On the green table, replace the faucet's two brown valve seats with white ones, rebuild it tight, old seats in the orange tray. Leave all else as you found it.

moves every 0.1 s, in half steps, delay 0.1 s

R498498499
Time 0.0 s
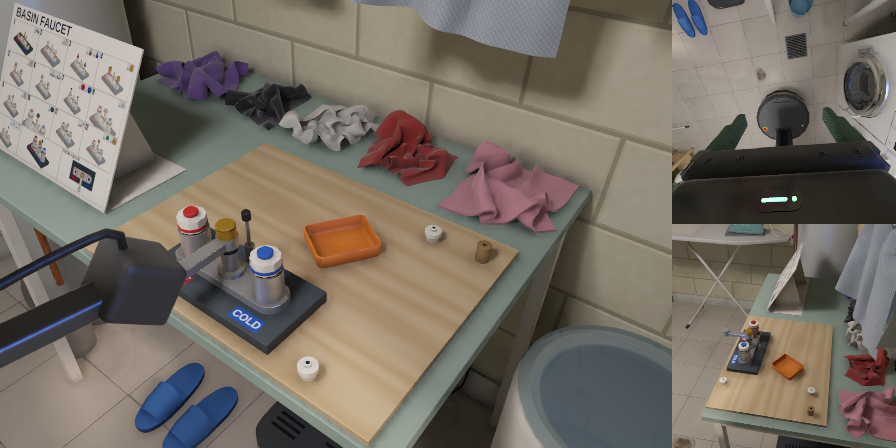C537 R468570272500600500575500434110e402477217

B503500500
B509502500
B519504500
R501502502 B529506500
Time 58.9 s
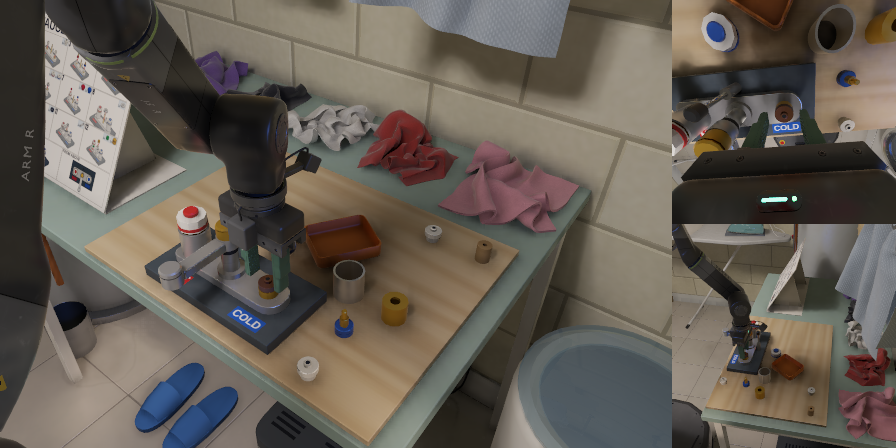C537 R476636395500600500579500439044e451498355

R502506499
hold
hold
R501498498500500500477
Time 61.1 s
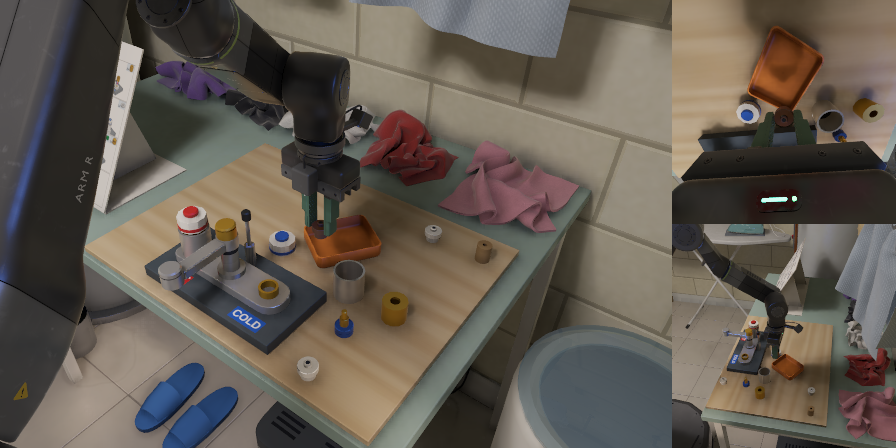C537 R496634425499600499579500439027e462514368

R512512516
R505504505
hold
hold
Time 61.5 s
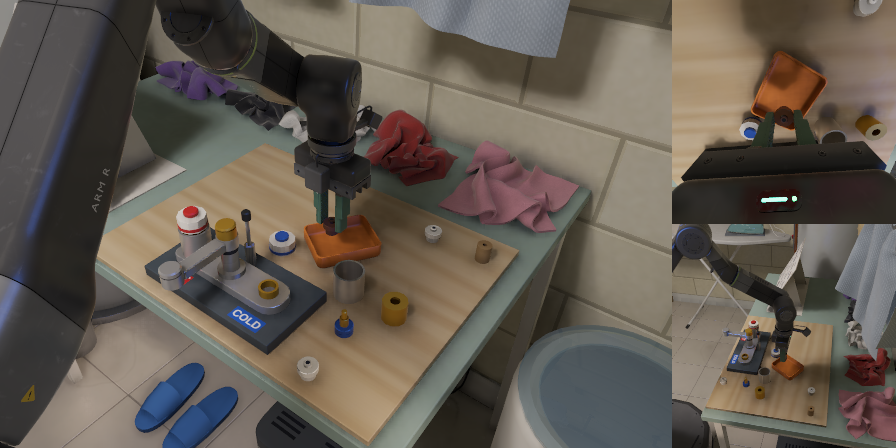C537 R498636429500600500579500439027e463516369

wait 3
R499498496
hold
hold
R501498498
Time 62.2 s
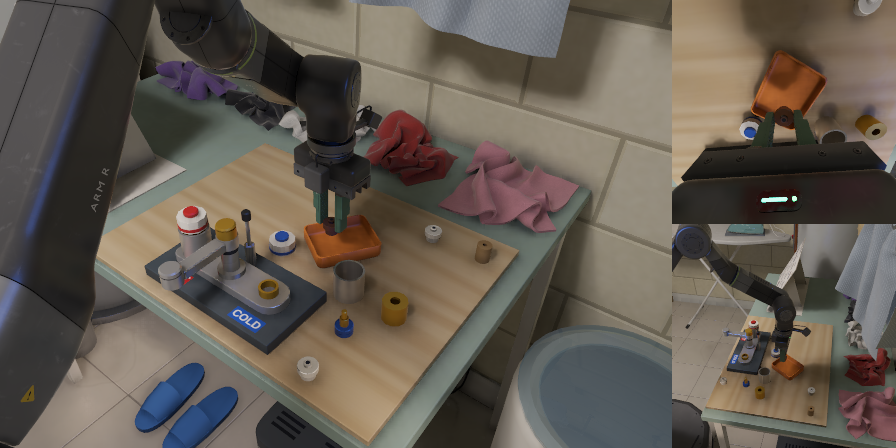C537 R498636429500600500579500439027e463516369

hold
R501500498
R498510499
R498520501
R498530501
R500534500
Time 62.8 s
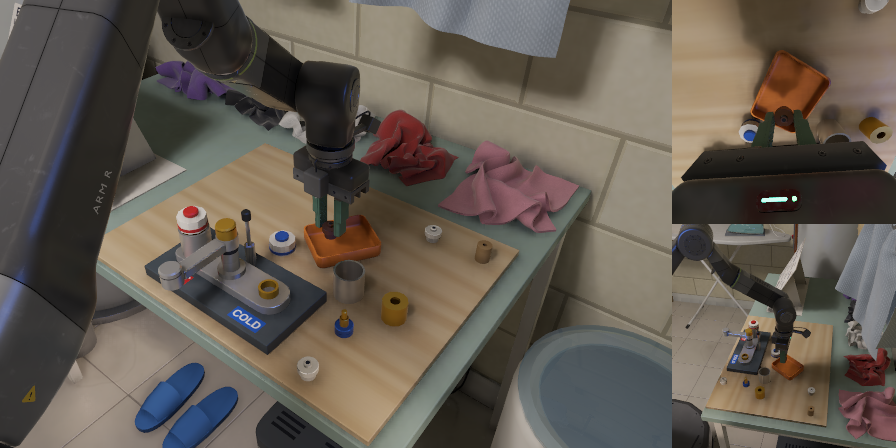C537 R498640429500600500579500439027e463519371

R501530498502498501500
R501518498502498501511
R501508498
R499502498
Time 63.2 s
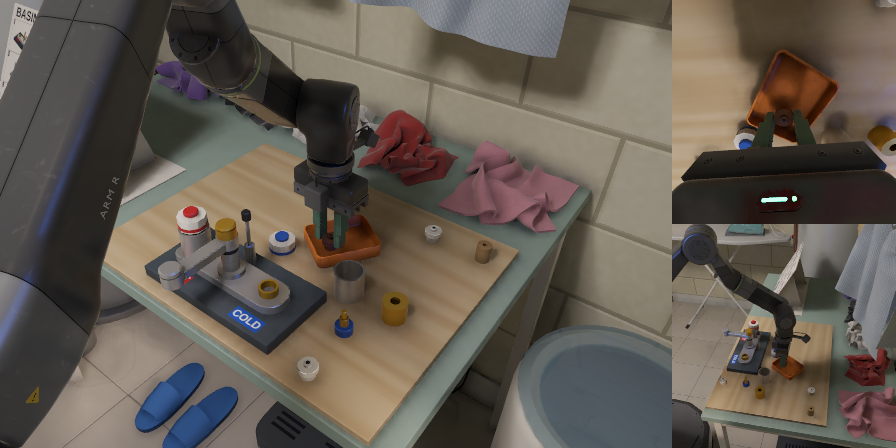C537 R498645430499600500580501440027e464521373

hold
hold
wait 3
R501486498
R501474496
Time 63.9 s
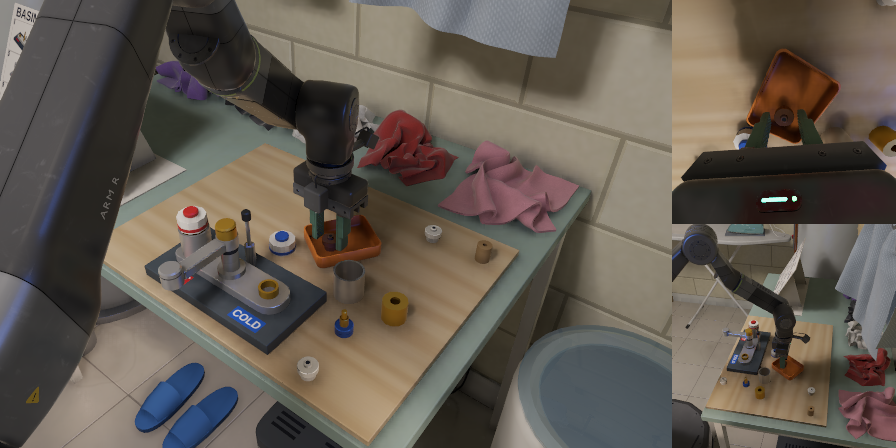C537 R497645430499600500580501440038e464521373

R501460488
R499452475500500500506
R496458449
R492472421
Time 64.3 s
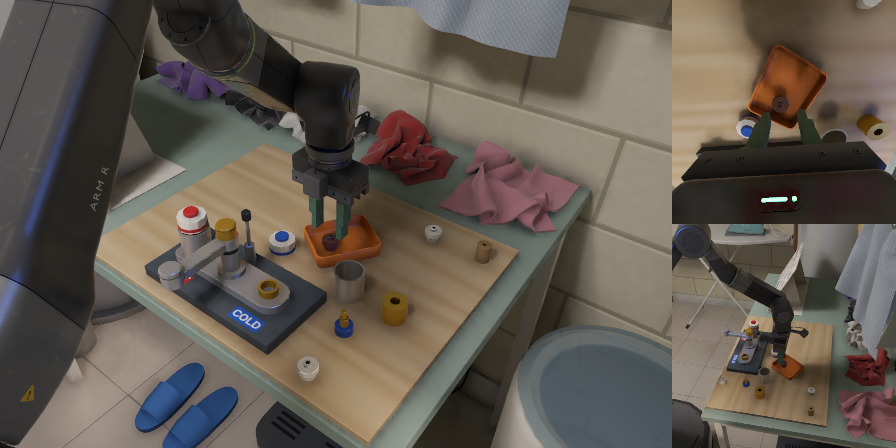C537 R497636424500600500580501440038e463513367

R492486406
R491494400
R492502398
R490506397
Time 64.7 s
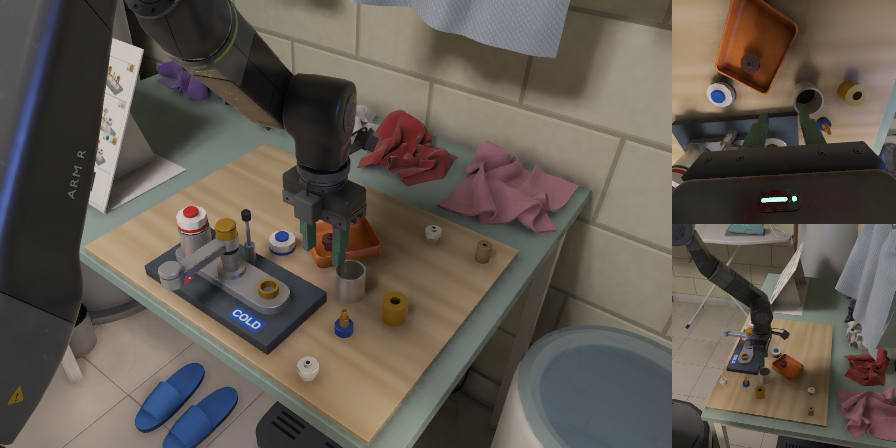C537 R495634403500600501580501440044e462503357

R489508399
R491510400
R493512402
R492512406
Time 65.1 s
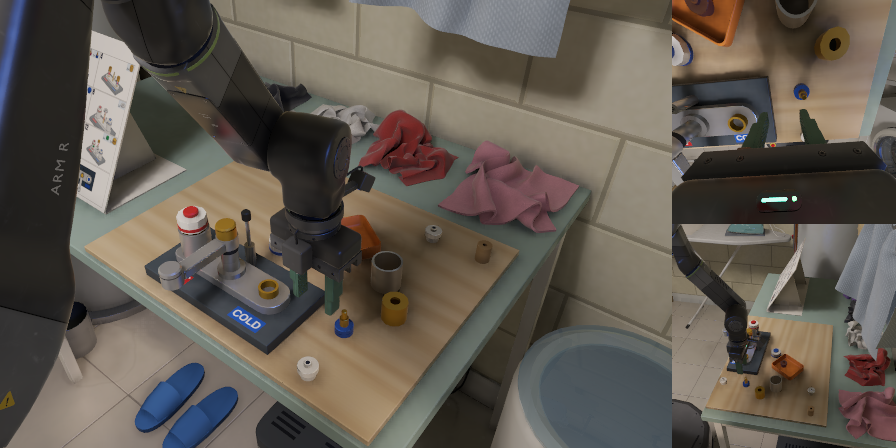C537 R493637381500600501580501440044e463497349

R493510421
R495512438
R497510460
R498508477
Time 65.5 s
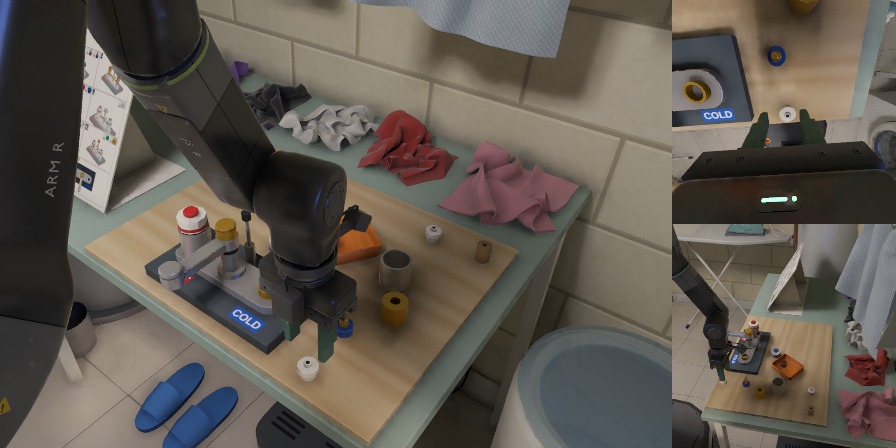C537 R492639367500600500580501440044e464495346

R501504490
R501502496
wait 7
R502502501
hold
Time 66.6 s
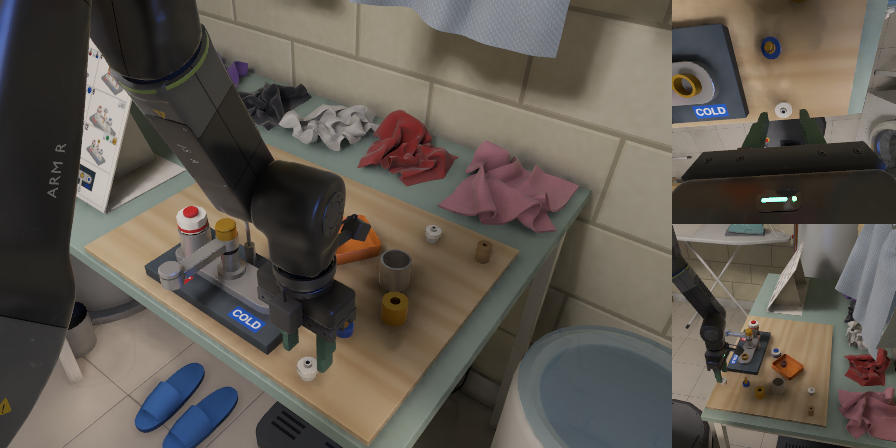C537 R492640366500600500580500440044e465495346

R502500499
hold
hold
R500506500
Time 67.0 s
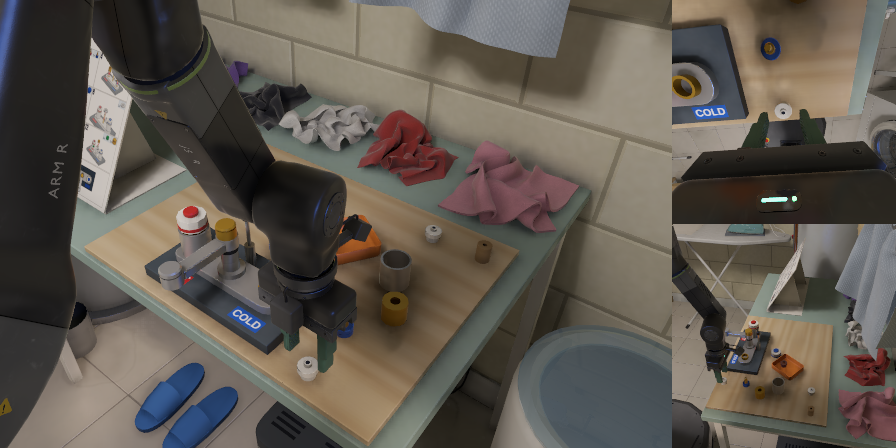C537 R492640366500600500580500440044e465495346

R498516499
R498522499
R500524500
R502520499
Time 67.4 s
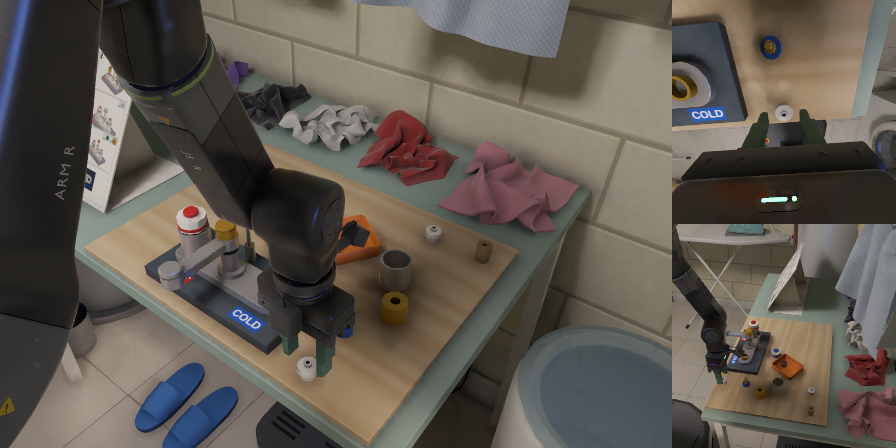C537 R491644367500600500580500440044e466498350

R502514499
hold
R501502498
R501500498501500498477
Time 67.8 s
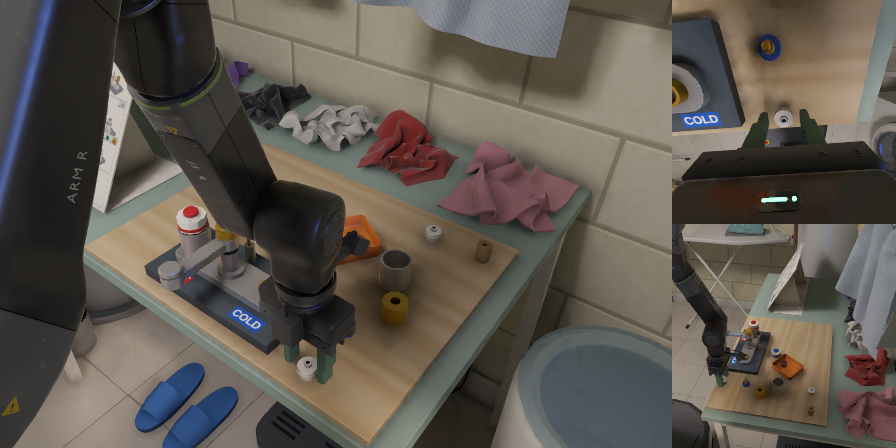C537 R492646367500600500580500440044e467500351

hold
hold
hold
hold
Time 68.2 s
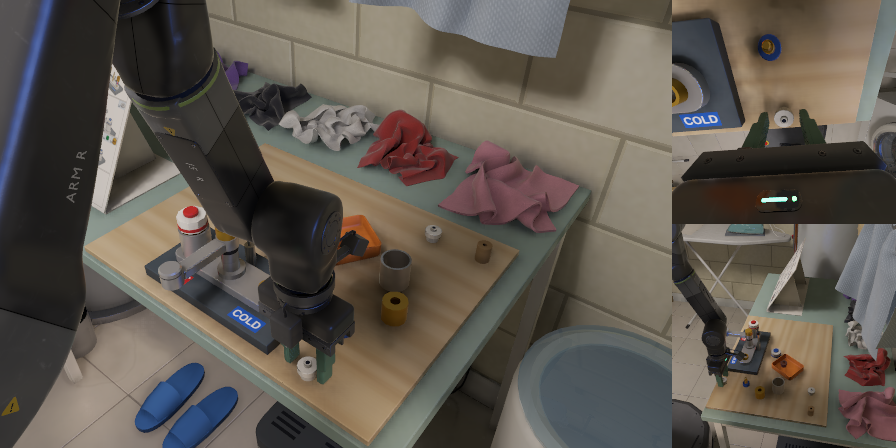C537 R492646367500600500580500440027e467500351

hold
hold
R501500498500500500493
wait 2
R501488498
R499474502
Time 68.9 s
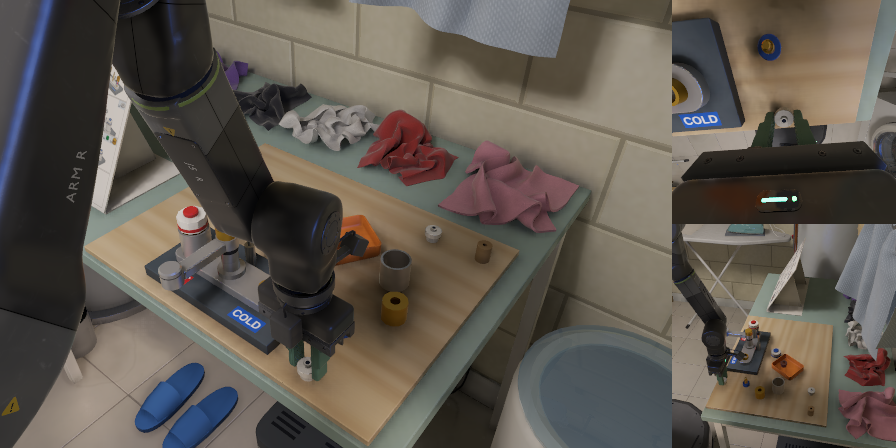C537 R492646367501600500580500440027e466499351

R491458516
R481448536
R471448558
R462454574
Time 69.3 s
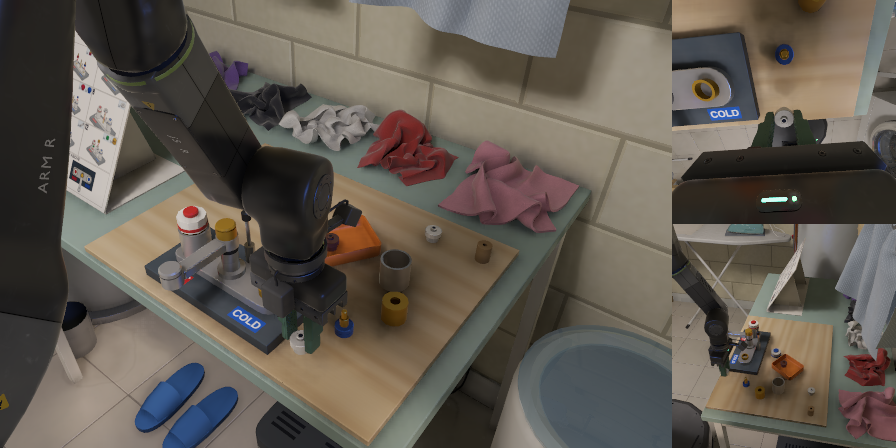C537 R488635374501600500580500440027e459493346

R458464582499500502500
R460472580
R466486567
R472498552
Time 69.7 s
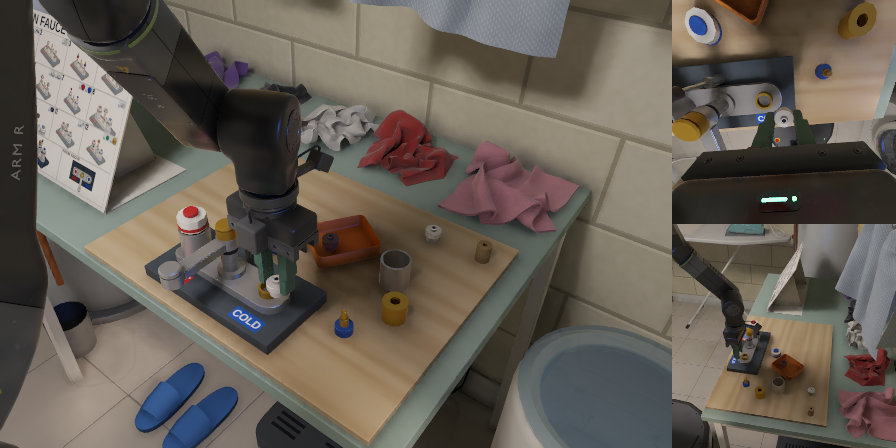C537 R479629391500600500580499440027e452494348

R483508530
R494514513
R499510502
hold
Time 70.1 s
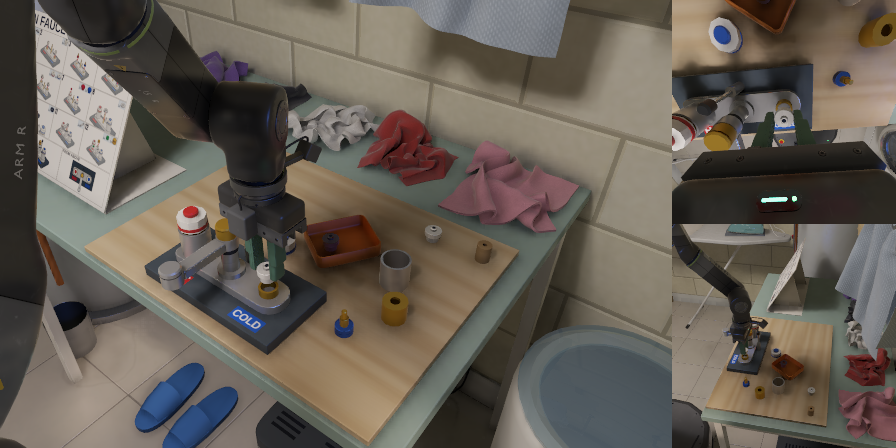C537 R476632396500600500580500440027e451496351

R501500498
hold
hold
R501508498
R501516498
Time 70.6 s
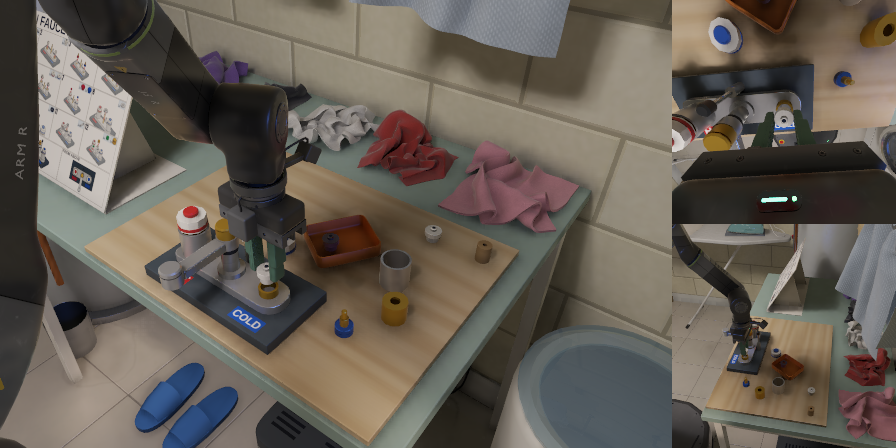C537 R476632396500600500580500440027e451496352

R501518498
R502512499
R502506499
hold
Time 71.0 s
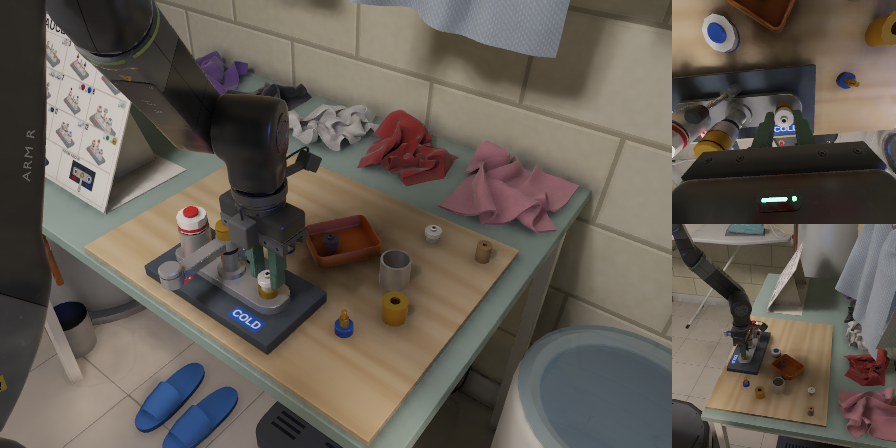C537 R476635396500600500580500440027e451498354

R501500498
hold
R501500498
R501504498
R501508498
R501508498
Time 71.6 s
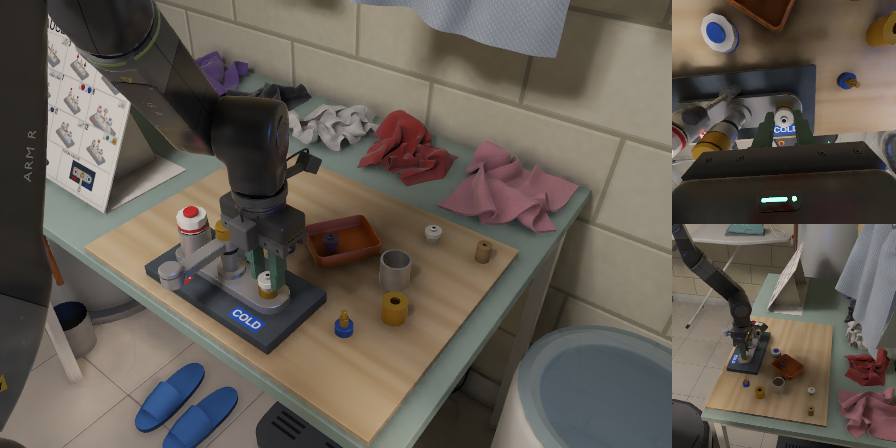C537 R476636396500600500580500440027e452499355

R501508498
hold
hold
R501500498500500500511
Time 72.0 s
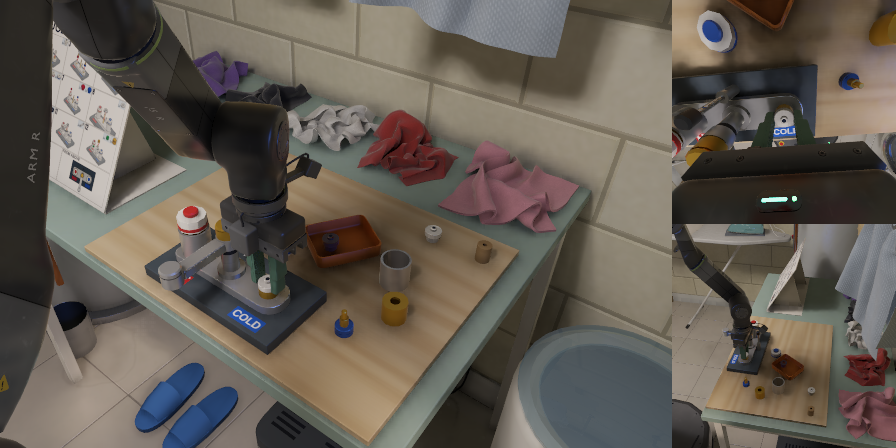C537 R476637396500600500580500440027e452499356

hold
hold
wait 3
R502498501
R502488501
